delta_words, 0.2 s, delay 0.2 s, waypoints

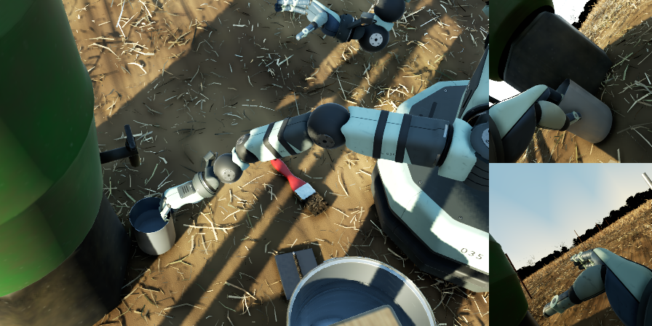R 114 734 939, -90 -4 -44, -42 -25 87, 81, tips 13 -10 103, 18 89 104, 3 90 105, -11 90 102. L -170 1107 657, -33 94 -13, 88 35 32, 0, tips 14 -36 103, 16 -47 104, 5 -43 105, -10 -48 102. Camera 1194, 1 81 59, 100 -2 0

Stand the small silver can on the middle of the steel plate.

R right 1 up 1 tipaway 0 L left 1 up 32 tipleft 1t503472483i501517492m499513492r500504498
